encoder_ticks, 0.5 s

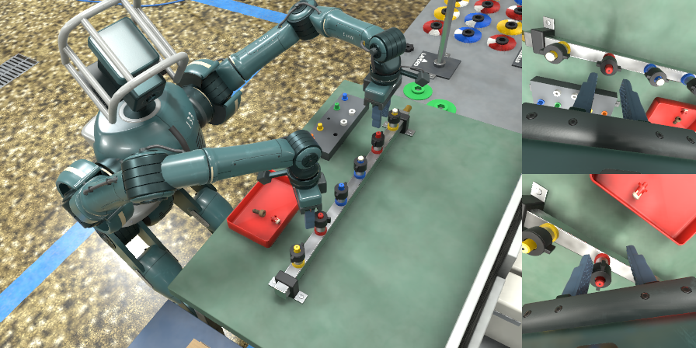R joints 131 -2 -124 76 -40 75 12, 459 38 103, 0 -1 -100, -71 70 0, 50. L joints 129 50 -115 79 -67 101 -153, 493 343 167, 0 0 -100, 1 -100 0, 34. Torso joints 246. Base. Camera 828 -512 986, -44 50 -74, 82 56 -11
3539,2024,638,2910,1597,2900,2188,50,3518,2615,743,2945,1280,3199,302,34,246,0,0,2048

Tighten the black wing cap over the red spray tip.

3506,1986,703,2877,1553,2926,2008,50,3518,2615,743,2944,1280,3199,301,34,246,0,0,2048
